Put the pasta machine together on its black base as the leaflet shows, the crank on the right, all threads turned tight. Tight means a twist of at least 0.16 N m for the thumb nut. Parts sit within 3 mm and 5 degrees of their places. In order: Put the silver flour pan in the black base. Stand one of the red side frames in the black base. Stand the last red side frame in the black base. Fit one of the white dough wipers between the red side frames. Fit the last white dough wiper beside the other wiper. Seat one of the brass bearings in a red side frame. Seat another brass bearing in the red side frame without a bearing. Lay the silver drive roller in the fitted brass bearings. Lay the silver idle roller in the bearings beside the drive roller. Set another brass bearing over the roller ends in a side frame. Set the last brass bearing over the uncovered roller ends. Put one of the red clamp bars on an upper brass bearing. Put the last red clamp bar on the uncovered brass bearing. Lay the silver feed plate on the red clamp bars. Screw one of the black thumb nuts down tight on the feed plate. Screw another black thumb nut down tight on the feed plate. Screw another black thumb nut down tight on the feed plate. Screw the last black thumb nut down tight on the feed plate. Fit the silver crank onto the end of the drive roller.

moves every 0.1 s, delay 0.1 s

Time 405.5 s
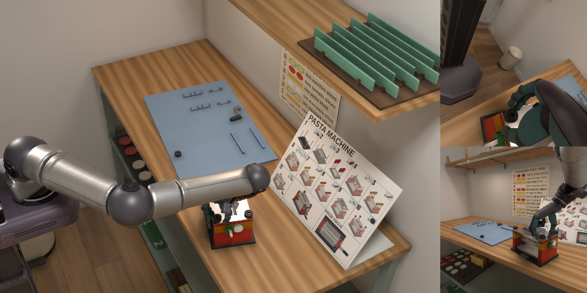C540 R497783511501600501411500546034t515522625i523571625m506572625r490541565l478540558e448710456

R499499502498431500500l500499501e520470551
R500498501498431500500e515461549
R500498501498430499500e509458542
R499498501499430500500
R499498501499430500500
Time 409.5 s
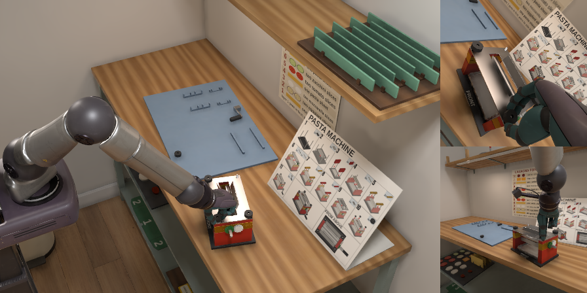C540 R497783512500600500582500558018t512529624i523562624m506562623r490540560l479539555e431661466

R498498504501566500500t506517495l500500498e504526473
R499498505501568499500m500497499r500501497l500501498e518523497
R500498505501569499500t507515496m500496499e528518518
R500499505500570500500l500501499e534515531
R500499505500570500500r499501499l500501499e536517539
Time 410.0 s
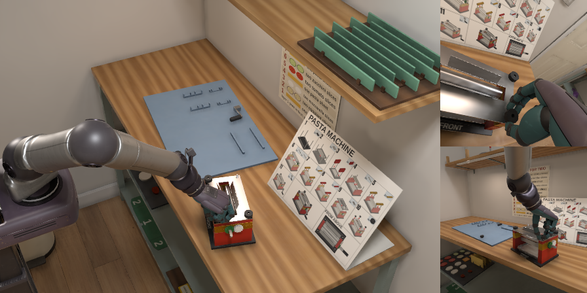C540 R497783512500600501597500477018t512530623i523563625m506563623r490541557l479540552e434668461

R500499504499570500500t508515496i500497499e536520541
R500499504499570500500r500501499l500501499e533523538
R500499504499570501500e530526534
R500499504500570501500e527529529
R500499503500570501500e523530524
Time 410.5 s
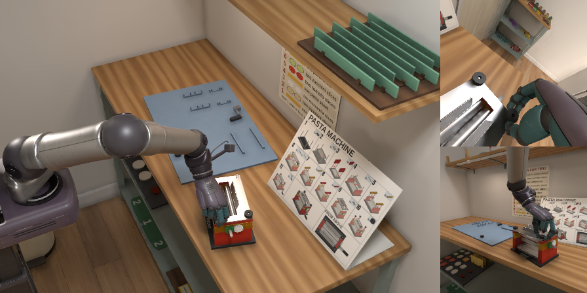C540 R497783512500600501526500403018t512532623i523565625m506564624r490542556l478542551e450678478

R500499503500570500500t508513496i499494498m500493498r499501500
R500499502500570500500
R500499502500569500500
R500499501500569501500t506511497i499492498m499492497
R500499501501569501500
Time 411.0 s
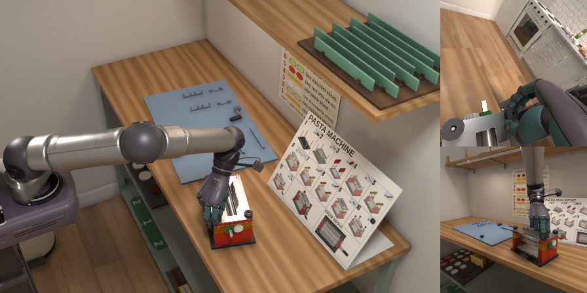C540 R497783512501600500435500424017t516533623i524567625m506565624r490543556l478542551e456689484

R499499500501570501500
R499499500501570500500e497522471
R498499500501570501500t502509497i499490497m500494498
R498499500501570501500
R497499500501570501500e479513447
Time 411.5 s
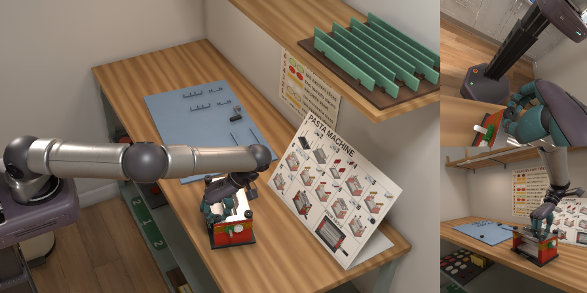C540 R497783512501600499401501512017t517532623i524566625m505562623r490543556l478542551e455697473

R497498501501558501500e477513449
R497498501502538501500
Rt501513496
hold
Rt501508498i499494499m501498499
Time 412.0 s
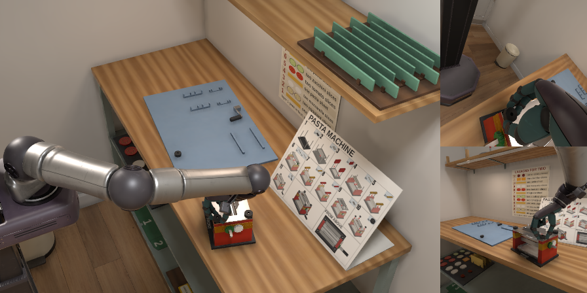C540 R497783512500600500420500560017t516531624i524565624m505561623r490543556l478542551e449700460

Rt501510498m501497499
Rt501515496i498491498m500495498
R498499501500504500500t503528489i498486495m499490495r500500501l501500501
R498499501500510500500t504534485i497483494m499487494e494508488
R497499501500520500500t504534484i497482493m500486493r500501500e488509479
R497498501500528500500m500487494r500500499l500500499
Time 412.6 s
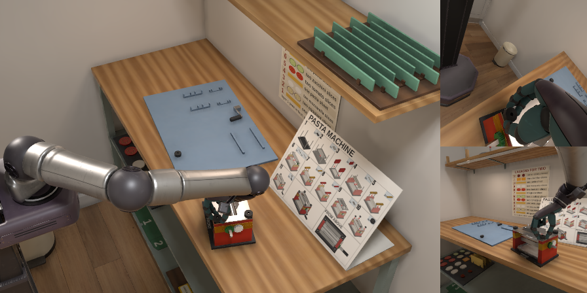C540 R497783512500600500422500563015t516532624i524564625m505560623r490543557l478542552e448701459

R497498501500534500500i497481493r500500499e478510468
R497498501501536500500
R497498502501537500500
R497498502501537500500
R497499502501538500500e474494475
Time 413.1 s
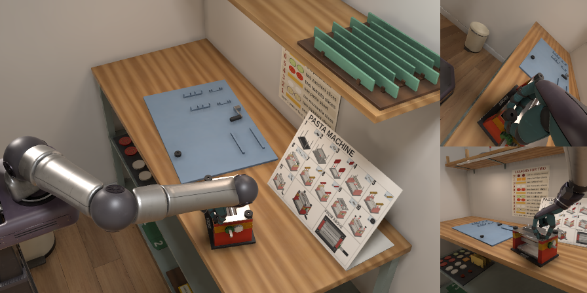C540 R497783511500600500462500592015t513532624i523563624m505561623r490543556l478542551e438702445

R498499502501538500500i498484494m500486493e474497476
R498498502501538500500t510535484
R499498502501538500500
R499498502501538500500t514535484m499484492
R499498502501537500500
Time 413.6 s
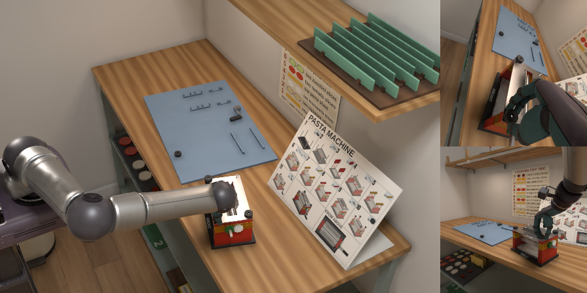C540 R496783512499600500513500599014t507532623i523560624m506562624r490543556l478542551e429697438

R499498502500531500500t518534485
R499498502500523500500t519534484
R499498501500518500500t521534484
R499498501500515500500
R499498501500511500500t522534484i497486494
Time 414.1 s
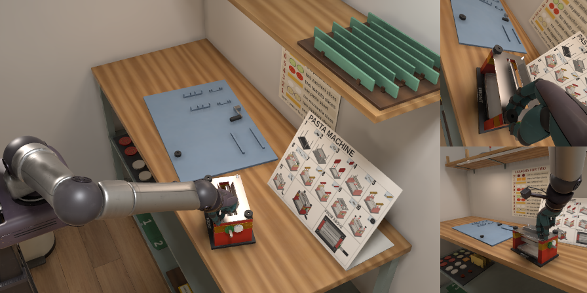C540 R497783512499600501548500588012t505533623i524560624m505560623r490543556l478542551e426686440

hold
Rt523534484i497485494
hold
hold
Rt513518495i497492497m500493497
R498498502t499500500i499500500m500500501
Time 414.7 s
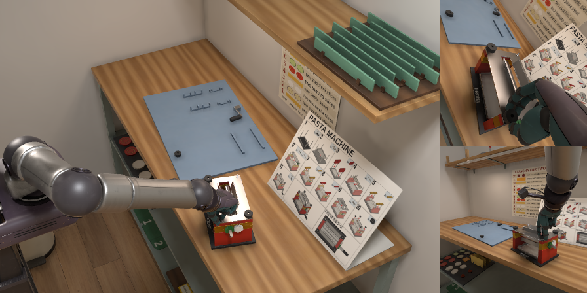C540 R497783511499600501553500585012t505533623i525560624m505560623r490543556l478542551e426684441

R498497502t500498500i500502500m500502500
Rt501496500i500505500m500504500
R497498501t505489500i500511500m500511500r500499502l500499501
Rt509489501i500510501m501511501r500497503l501497503
Rt510492501i499505501m501506501r500498506l501498505
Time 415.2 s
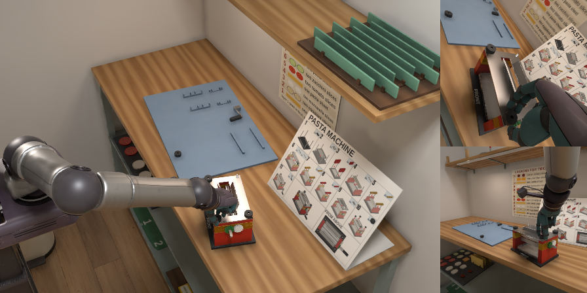C540 R496783512499600501554500584034t509522623i525571625m505570624r490541558l478540552e426683441

Rt506499501i499501501m501502501r500499504
Rl500500502
Rm500500501r500500502l500501503
Rr500500502
R499498501i500501500r500500502l501500502
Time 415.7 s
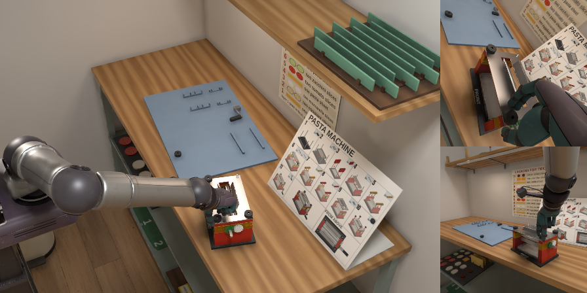C540 R496783512499600501554500584036t514521624i524572625m506572625r490540563l478540558e426683441

R498489502500499499500t501501500r500500502
R495478506500495499500r500500502l500500501
R487468520500484500500r500500502l500500501
R478467536500472500500
R469475552500460500500
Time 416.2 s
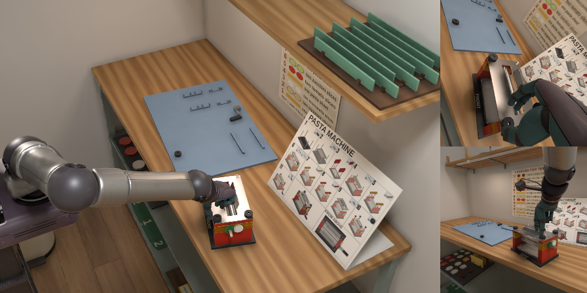C540 R494776515500600501546500589036t515521624i524573625m506572625r490540566l478540559e425681441

R464487562500452500500
R463497567500447500500
R464502570500446500500
R467505571500445500500
R468508572500446500500
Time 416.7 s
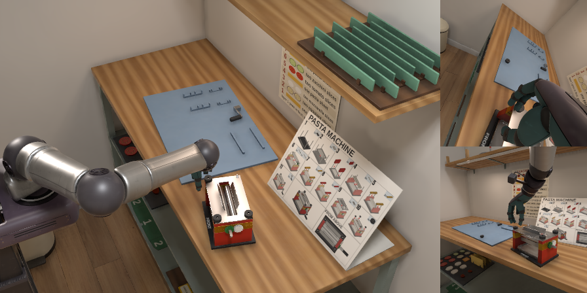C540 R480772541500600500478500598036t515521624i524573625m506572625r490540566l479539559e436690447

R470510573500446500500
R472513574500446500500
R476515574500446500500
R478518574500447500500
R481520574500447500500
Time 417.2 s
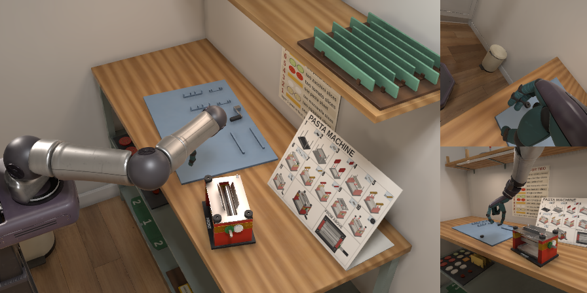C540 R469778574500600500412500548036t515521624i524573625m506572625r490540566l479539559e460705486

R482522574500448500500
R485523574500448500500
R486526573500449500500
R487533566500454499500
R488540555500461499500
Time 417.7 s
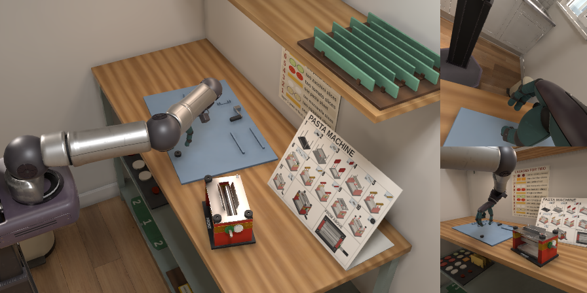C540 R462788604499600500403499476036t515521624i524573625m506572625r490540566l479539559e457716535

R492541536500474499500
R496537518500485499500
R499524505
R500512500
hold
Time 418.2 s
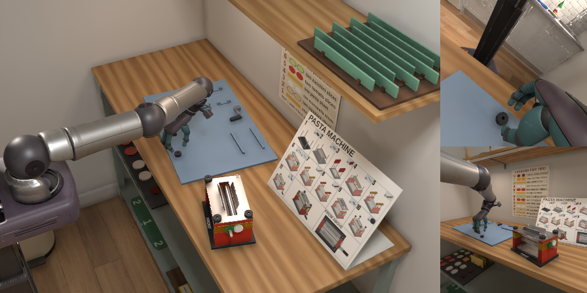C540 R460802614500600499411500454036t515521624i524573625m506572625r490540566l479539559e446726554

hold
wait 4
R499499497
hold
hold
hold
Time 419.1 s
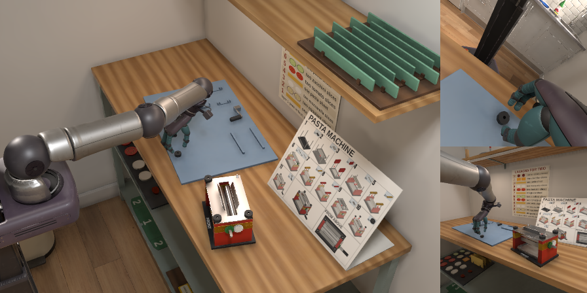C540 R460802614500600500411500454036t515521624i524573625m506572625r490540566l479539559e447726554

hold
R499507498
R499515497
R499521497
R499520498501500500500
R499514499
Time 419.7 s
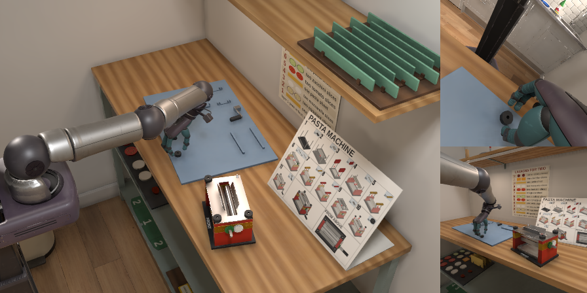C540 R460807613500600500411500454036t515521624i524573625m506572625r490540566l479539559e445729555

hold
hold
hold
Rt500506500i500494500m500494500
Rt500512500i500488500m500488500
Rt500511500i500487500m500488500
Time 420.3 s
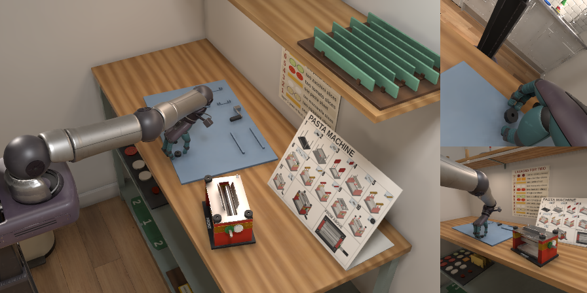C540 R460810614500600500411500454029t515525624i524569626m506569626r490540566l479539559e445731555

Rt500501499i500498499m500498499
Rt500507498i499499499m500498498r500500498l500500499
Rt501514495i499497498m500495497r500500497l501500497
R499498498t501516495i499494498m500493497r500500497
R499493498t501515496i499492498m500491497r500500497l501501497
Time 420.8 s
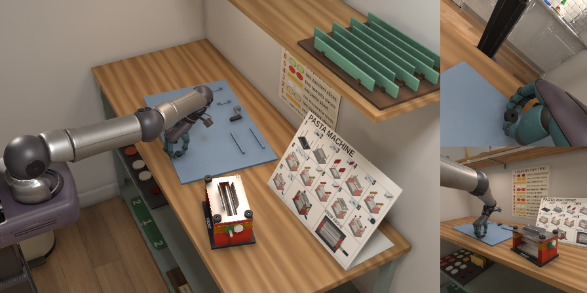C540 R460810614500600500411500454018t515531624i524564625m506564625r490540564l479540557e445731555

R499486498r500500497
R499479499r500500497l500500498
R500477499r500500497l500500498
R499482499
Rr500501497l500501498
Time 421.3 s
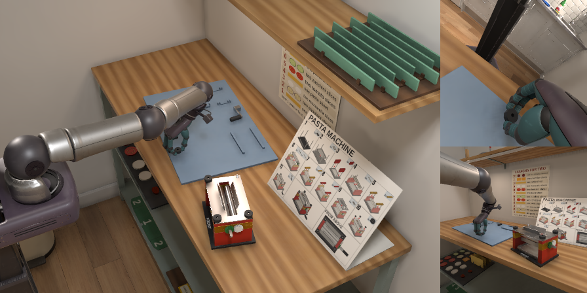C540 R460804614500600500411501454017t515530624i524563625m507563625r490540560l479540554e447727554

hold
hold
Rt501515495r500501499l500501498
hold
R502495495
R506488490r499502499
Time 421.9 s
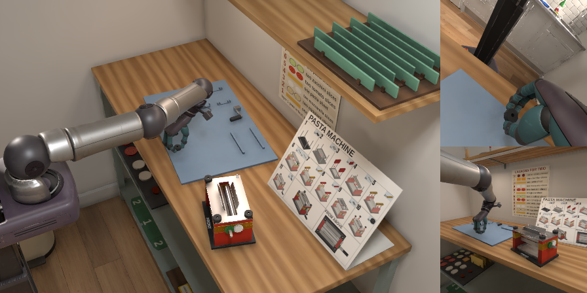C540 R460802614500600500411500454017t515531624i524563625m507563625r490542556l478542551e447726553

R512477481
R519466471
R524459462
R526456456
R526458452
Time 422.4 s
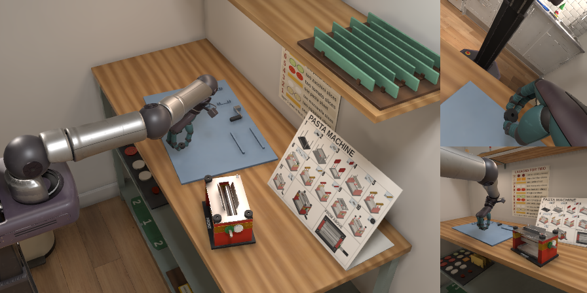C540 R467791604500600501411501454017t515531624i524563625m507563625r490543556l478542550e455717541

R526461448
R525466445
R524470441
R522475439e507474452
R521480436e504474452
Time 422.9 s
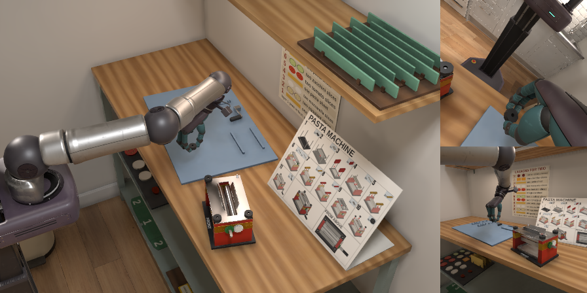C540 R478776583501600501411501454017t515531624i524563625m507563625r490543556l478542550e461706520

R519485435
R518490433
R516494433e497479456
R515497432e494479457
R514499432
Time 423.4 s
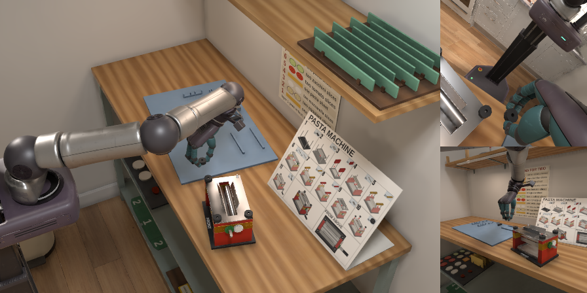C540 R486771556500600501411501454017t515531624i524563625m507563625r490543556l478542550e460696500

R514500432
R514500432
R514500433e490489466
R514500432e489486471
R514500432
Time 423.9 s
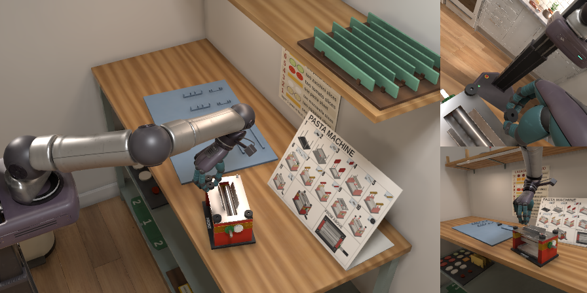C540 R493772528500600501411501454017t515531624i524563625m507563625r490543556l478542550e456691484

R514500432
R513500432
R513500433
R513500434
R512500441
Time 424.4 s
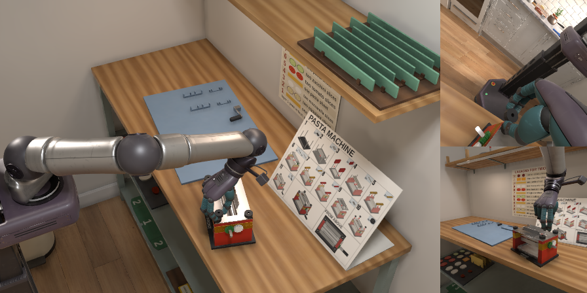C540 R499772500500600501411501454017t515531624i524563625m507563625r490543556l478542550e452689472

R509500452e495497491
R506499467e498494499
R503498483
hold
R499499499
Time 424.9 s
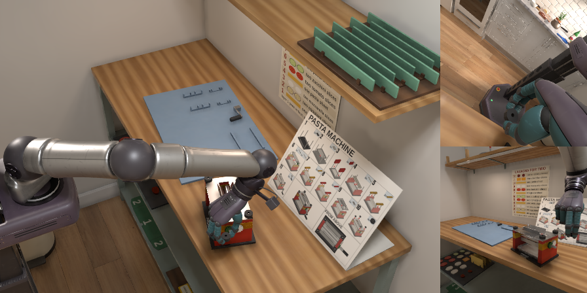C540 R503772484500600501411500454017t515531624i524563625m507563625r490543556l478542550e450688470

hold
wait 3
R498500502
hold
hold
hold
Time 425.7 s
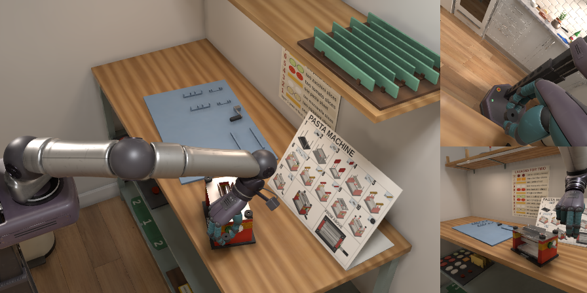C540 R503772484500600501411501454017t515531624i524563625m507563625r490543556l478542550e450687470

hold
B501501500
B504506500
B509514500
B516525500
B523535500
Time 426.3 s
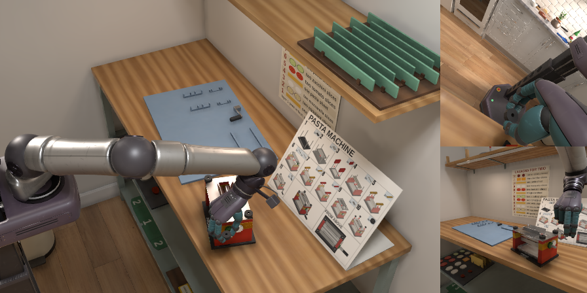C540 R503772488500600501411501454017t515531624i524563625m507563625r490543556l478542550e451687473

B529544500
B534550501
B537554501
B538556501
B538557500
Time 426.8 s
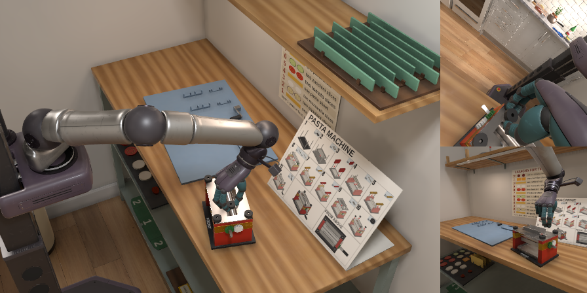C540 R507772518500600501411501454017t515531624i524563625m507563625r490543556l478542550e454687500

B537556500
B535552500
B531546500
B526539500
B520531500
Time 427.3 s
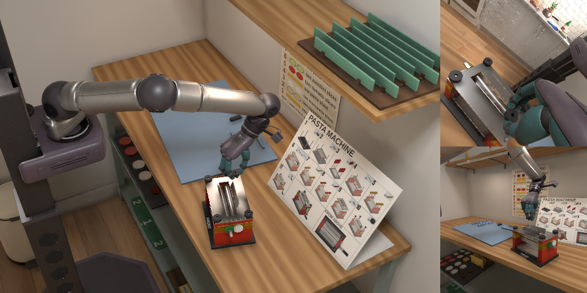C540 R511772550500600500411500454017t515531624i524563625m507563625r490543556l478542550e458687533

B514521501
B507510500
hold
hold
hold
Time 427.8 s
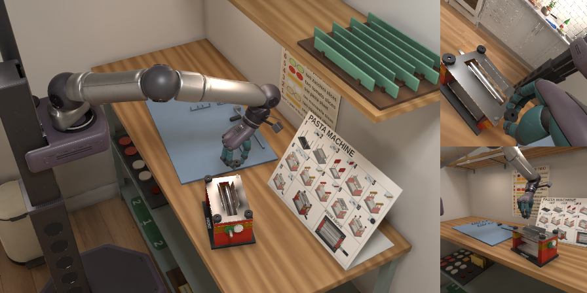C540 R512772558500600500411501454017t515531624i524563625m507563625r490543556l478542550e460687544

hold
hold
hold
hold
R499499500500491500500
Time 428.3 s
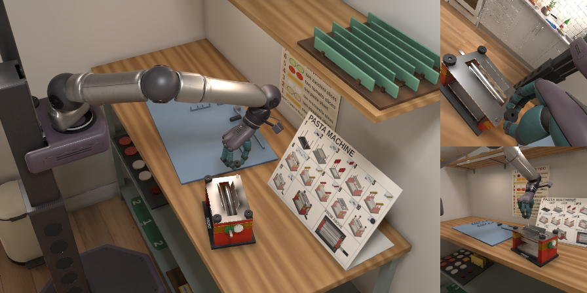C540 R512772558500600501411500454017t515531624i524563625m507563625r490543556l478542550e460687544

R499500500500481500500
R499500500500465500500i499494498m499491496
R498500500500453500500
R498500500500443499500
R498501499500438499500
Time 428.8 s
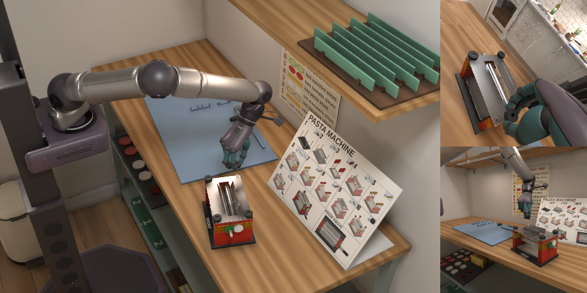C540 R512773558500600501443501418017t515531624i524563625m506563625r490543556l478542550e457681544

R498501499500435499500
R498501500499435500500e474474482
R498501500499435500500
R499501500500435500500
R498501500500435500500
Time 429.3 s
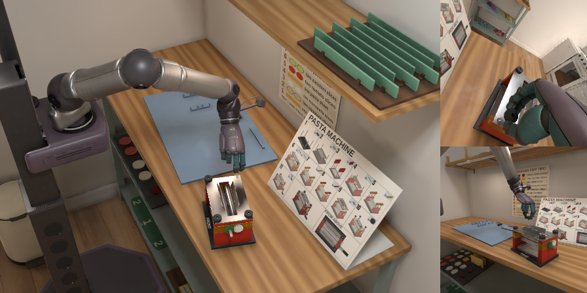C540 R512774558500600500532501405017t515531624i524563625m506563625r490543556l478542550e446670536

R498501500500435500500e461484469
R498502500500438499500
R498503500500444499500
R498509500501456499500e476503475
R498513500501470499500e487509480
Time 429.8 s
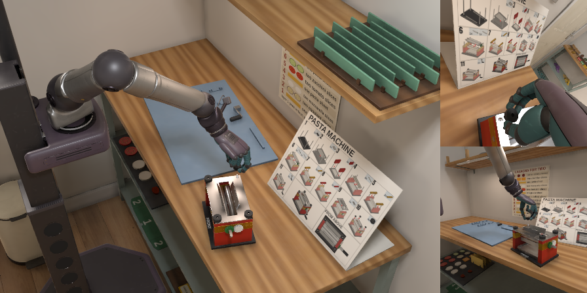C540 R512775558499600500590501456017t515531624i524563625m506563625r490543556l478542550e434666527

R499512499501484500500e495510487
hold
R500501500500498500500
hold
R499499500
hold
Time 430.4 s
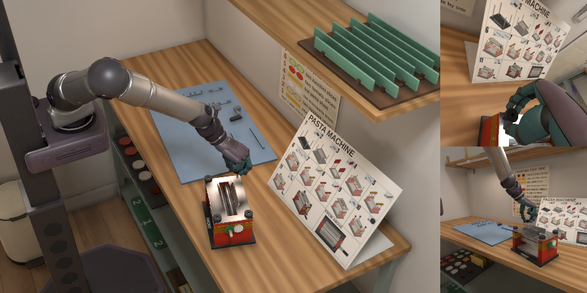C540 R512778558499600500597501475017t515531624i524563625m506563625r490543556l478542550e431668522

hold
hold
R499500499
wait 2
R499500499500500499500
R500501499500500498500
R500502499500500497500
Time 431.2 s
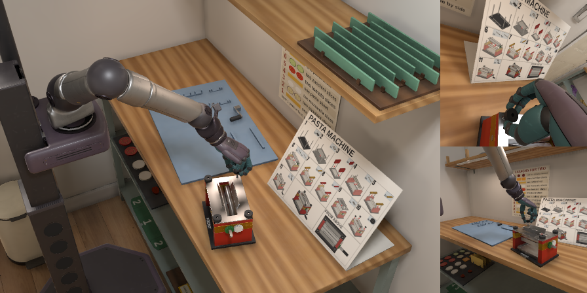C540 R512778557500600500597500475017t515531624i524563625m506563625r490543556l478542550e431669521

R500503500
R499505500
R499506500t500514496i499493498
R498508500
R499508500
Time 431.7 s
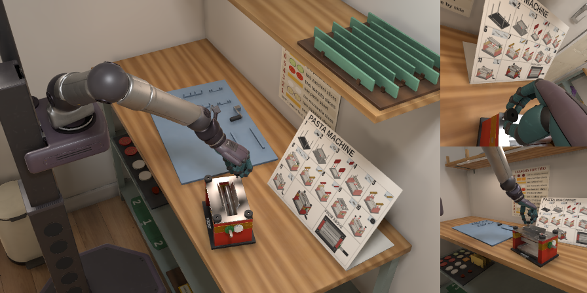C540 R512780557502600500597498475017t515531624i524563625m506563625r490543556l478542550e432671520

R498508500
hold
hold
hold
hold
